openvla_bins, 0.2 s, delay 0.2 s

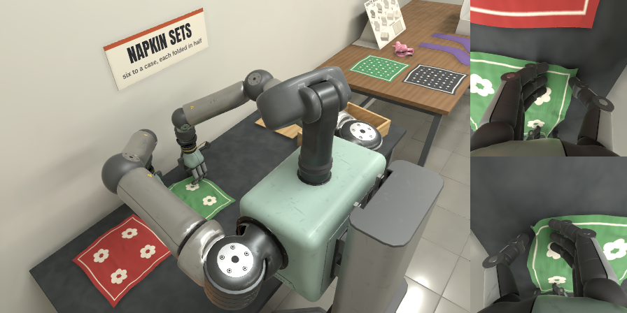R -158 84 1350, 9 76 64, 72 39 -57, 35, tips 0 -43 145, 23 9 147, 0 10 146, -23 9 146. L -291 180 1254, 9 77 64, -74 -38 56, 34, tips 0 43 145, 23 -9 146, 0 -9 146, -23 -9 147. Base. Camera 934, -9 -76 -64

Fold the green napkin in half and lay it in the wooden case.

128 128 128 128 128 128 71 128 128 128 128 128 128 128 128 128 128 128 128 128 128 128 127 127 129 15 128 121 127 128 128 128 128 128 128 128 128 128 128 128 128
